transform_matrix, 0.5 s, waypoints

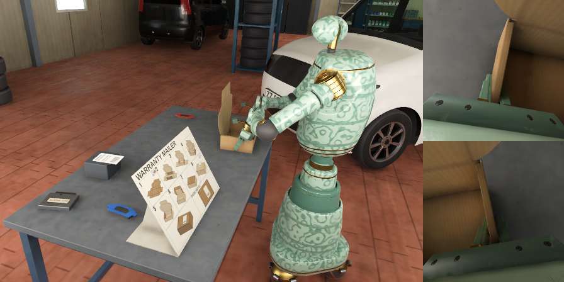R 455 -151 824, 45 -10 -89, 3 -99 13, 17. L 447 102 824, 42 2 -91, 2 -100 -1, 9. Base. Camera 202 1614 1571, 22 -88 -43, -96 -26 4
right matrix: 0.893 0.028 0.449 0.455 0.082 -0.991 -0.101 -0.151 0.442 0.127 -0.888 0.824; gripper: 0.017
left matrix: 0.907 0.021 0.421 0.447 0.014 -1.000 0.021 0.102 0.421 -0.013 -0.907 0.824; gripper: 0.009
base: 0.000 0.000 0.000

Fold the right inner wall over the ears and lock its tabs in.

right matrix: 0.886 0.014 0.464 0.453 0.033 -0.999 -0.032 -0.150 0.463 0.043 -0.886 0.832; gripper: 0.059
left matrix: 0.896 0.013 0.445 0.449 -0.010 -0.999 0.051 0.099 0.445 -0.050 -0.894 0.832; gripper: 0.049
